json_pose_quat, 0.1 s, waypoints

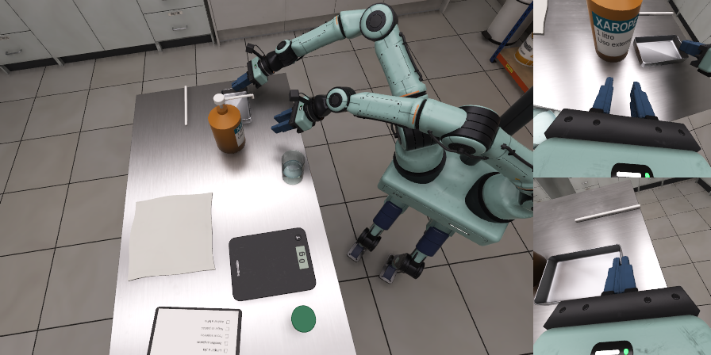R 51 -799 34, 60 -61 -51, -72 -70 0, 2. L 144 -538 88, 32 -72 -62, -91 -41 0, 32. Camera 613 -177 814, -35 -33 -88, -60 80 -6
{"right": {"position": [0.051, -0.799, 0.034], "rotation": [0.192, 0.802, -0.337, 0.454], "gripper": 0.002}, "left": {"position": [0.144, -0.538, 0.088], "rotation": [0.237, 0.753, -0.490, 0.368], "gripper": 0.032}}

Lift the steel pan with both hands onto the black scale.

{"right": {"position": [0.021, -0.754, 0.033], "rotation": [0.207, 0.789, -0.371, 0.444], "gripper": 0.000}, "left": {"position": [0.145, -0.537, 0.089], "rotation": [0.239, 0.753, -0.492, 0.366]}}
